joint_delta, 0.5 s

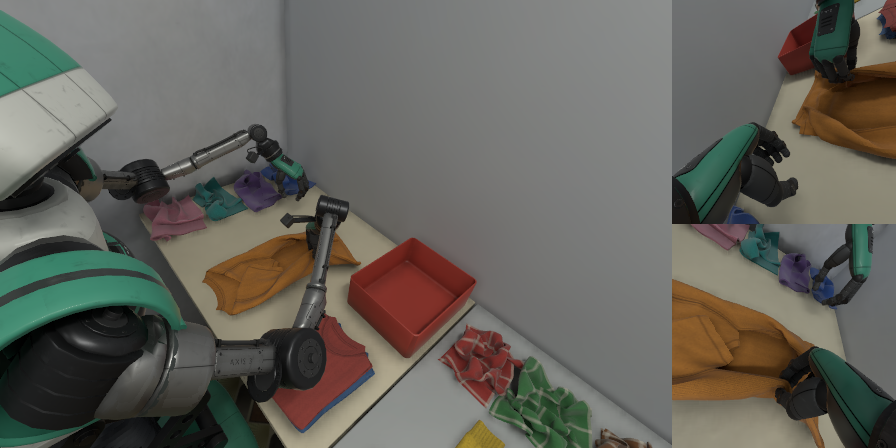R joints 52 14 -42 83 50 -85 -24, 535 -12 60, -8 -17 -98, 41 89 -18, 0, tips 16 44 121, 21 58 125, 5 57 124, -13 54 122, -28 56 109. L joints 52 31 -25 75 63 -79 -36, 616 217 102, 0 0 -100, -64 77 0, 31, tips 15 -24 124, 21 -70 125, 4 -70 125, -13 -70 122, -28 -72 109. Torso joints 240. Base. Camera 110 -499 707, 55 54 -63, 74 -67 8

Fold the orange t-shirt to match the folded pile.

R548429450391477488480500t501509497i499491497m499498499r500500500l500501500 L500500500500500500500501t500499500i500500500m500500500r500500500l500501500 B500500500
